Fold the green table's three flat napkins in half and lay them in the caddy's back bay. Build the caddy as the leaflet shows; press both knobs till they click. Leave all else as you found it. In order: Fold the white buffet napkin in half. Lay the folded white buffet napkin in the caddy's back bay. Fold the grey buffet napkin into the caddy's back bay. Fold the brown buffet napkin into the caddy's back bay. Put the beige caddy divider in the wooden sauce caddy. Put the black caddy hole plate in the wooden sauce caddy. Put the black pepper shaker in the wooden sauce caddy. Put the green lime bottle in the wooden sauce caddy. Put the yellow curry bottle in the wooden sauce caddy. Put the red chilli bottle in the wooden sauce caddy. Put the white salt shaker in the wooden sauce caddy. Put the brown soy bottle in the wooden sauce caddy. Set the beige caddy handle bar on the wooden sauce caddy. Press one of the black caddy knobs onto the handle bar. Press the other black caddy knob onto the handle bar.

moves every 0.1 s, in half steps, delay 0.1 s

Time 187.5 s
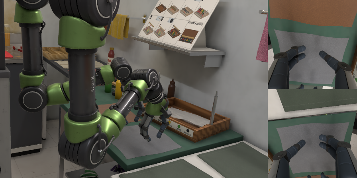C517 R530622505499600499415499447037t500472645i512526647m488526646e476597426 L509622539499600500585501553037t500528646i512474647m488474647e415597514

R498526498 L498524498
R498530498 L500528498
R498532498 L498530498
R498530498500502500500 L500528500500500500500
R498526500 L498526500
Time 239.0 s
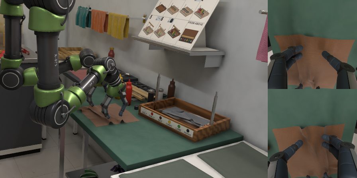C517 R490627563498600499415498447051t500465645i512534646m488534646e439597480 L468627597499600499585501553052t500535646i512466647m488466647e373597569

R500518500 L500518498
R500514500 L500514500
R500510500 L498510500
L498506500
hold
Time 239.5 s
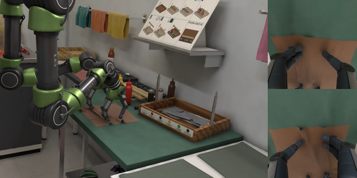C517 R490630563499600499415499447051t500465645i512534646m488534646e439597479 L468630597499600499585501553052t500535646i512466647m488466647e372597569

hold
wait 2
R498502498 L500502498
R498504498 L500504498
R498508498 L500508498
R498508498 L498508498
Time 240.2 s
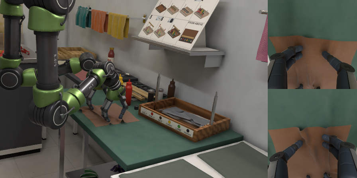C517 R490631563499600499415499447051t500465645i512534646m488534646e439597479 L468631597499600499585501553052t500535646i512466647m488466647e372597569

R498510498 Lt500501500
hold
R500508500t500499501 Li500499500
R500506500t500504501i500497501m500496501 L500506498t500496500i500504500m500504500
Ri500496501 Lt500495500i500505500m500505500
Rt500505500i500495500m500495500
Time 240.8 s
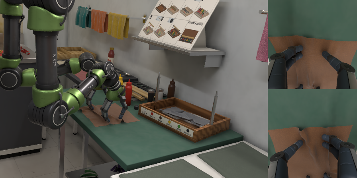C517 R490631563500600500415500447051t500466646i512533647m488534647e439597479 L468631597500600500585500553051t500535645i512467646m488466646e372597569

Rt500505500 Lt500500501i500505500m500505500
R498506498t500501500i500494500m500494500 L498506498t500501500i500505500m500505500
Li500505500m500505500
Ri500495500m500495500 Li500505500m500505500
Ri500494500m500494500 L498504498i500505500m500505500
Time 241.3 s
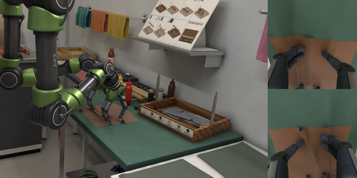C517 R490631563500600500415500447047t500466646i512529647m488531647e439597479 L468631597500600500585500553046t500535645i512473647m488471647e372597569

Ri500494500 Li500505500m500505500
Rt500501500i500494500m500494500 Li500505500m500505500
Ri500494500m500499500 L500506500i500505500m500505500
Ri500493499 Li500506500m500506500
R502504500i500498499m500498499 Lm500506500
Rt500511498i500491498m500491498 Li500501499m500506499
R502506500t500520494i500486495m500484495 Lm500506499
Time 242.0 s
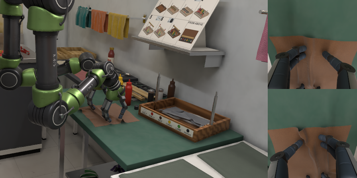C517 R490631563500600500415499447044t500465646i512524647m488529647e439597479 L468631596499600499585501553043t500536645i512476647m488476647e372597569

Rt500527491i500481493m500480494 L500504500m500506499
R498504498t500522492i500483494m500483495 Lt500501500m500505500
Rt500514496i500487497m500487497 L498504498m500505500
R498502500t500508498i500491498m500491498 Li500499500m500505500
R500504500t500507498i500491498m500492498 L500506500m500505500
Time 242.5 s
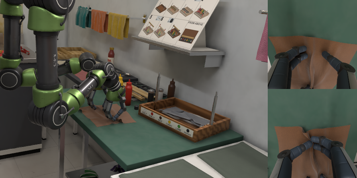C517 R490632563499600499415499447000t500492638i512504641m488507641e439597479 L468631597499600499585501553039t500535645i512476646m488481647e372597569

R500508500t500509497i500490497m500491498 Lt500496500i500502500m500503499
Lt500486497i500510497m500510496
Rt500510496i500489496m500491497 Lt500477494i500517495m500517493
Rt500511496m500490496 Lt500475492i500518494m500518493
Ri500488495m500490496 L498504498t500482494i500514496m500514495
